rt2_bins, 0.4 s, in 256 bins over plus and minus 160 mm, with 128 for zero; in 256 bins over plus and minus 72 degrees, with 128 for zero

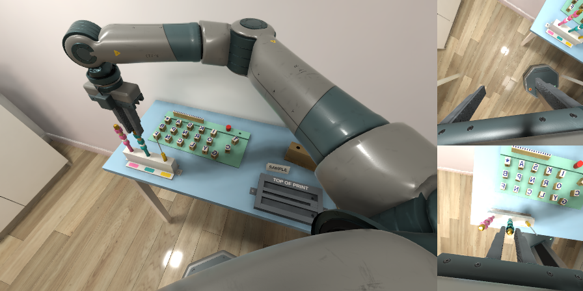R 583 92 218, 0 0 -100, -60 -80 0, 24. L 424 458 389, 0 0 -100, 0 -100 0, 128. Base. Camera 126 -22 651, 56 -21 -80, -35 -94 0

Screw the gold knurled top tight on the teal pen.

0 128 128 128 128 128 209 206 128 128 128 128 128 128 0 128 128 128
